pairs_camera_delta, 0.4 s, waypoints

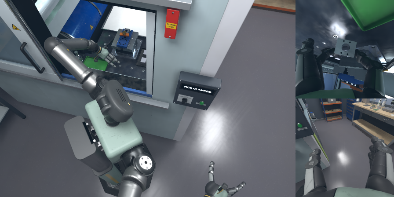R 361 355 927, 65 -43 63, 74 55 -39, 126, tips 0 -75 145, 23 74 147, 0 74 147, -23 74 147. L -282 -326 1617, 55 23 80, -48 -70 53, 43, tips 0 31 144, 23 -82 144, 0 -30 146, -23 -84 142. Base. Camera 1349, 0 -47 -88

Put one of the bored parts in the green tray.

R: position x=+0 y=+0 z=+0 rotation rx=+0.0 ry=-0.1 rz=+0.0 index index_x=+0 index_y=+0 index_z=+0 middle middle_x=+0 middle_y=+0 middle_z=+0 ring ring_x=+0 ring_y=+0 ring_z=+0 | L: position x=-22 y=+6 z=-1 rotation rx=-6.5 ry=-12.5 rz=+9.3 grip=-15 thumb thumb_x=+0 thumb_y=-34 thumb_z=-13 index index_x=+0 index_y=+1 index_z=+0 middle middle_x=+0 middle_y=+49 middle_z=-26 ring ring_x=+0 ring_y=+7 ring_z=+3 | base forward=+0 left=+0 turn_left=+0.0
